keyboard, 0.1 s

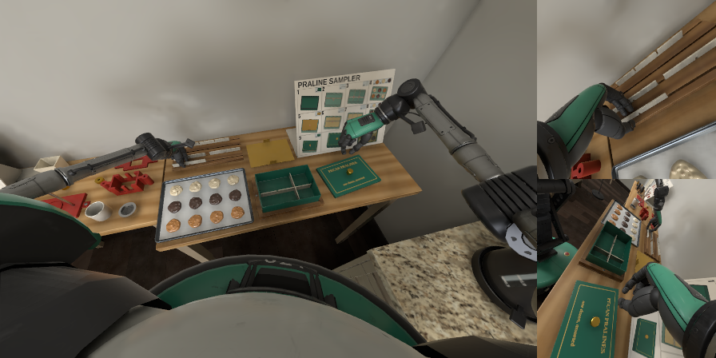R 276 461 427, 0 100 -1, -100 0 -4, 2, tips 15 34 124, 16 59 125, 6 43 74, -10 40 66, -22 39 60. L -352 575 473, -1 100 -1, 22 -1 -97, 15, tips 15 -32 124, 24 -62 125, 6 -62 125, -9 -40 66, -22 -39 59. Base. Head 8 56. Camera 609, 0 83 56, 100 0 0

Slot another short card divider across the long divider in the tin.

L> x6 thumb 0 -5 0 index 1 5 0 middle 0 5 0
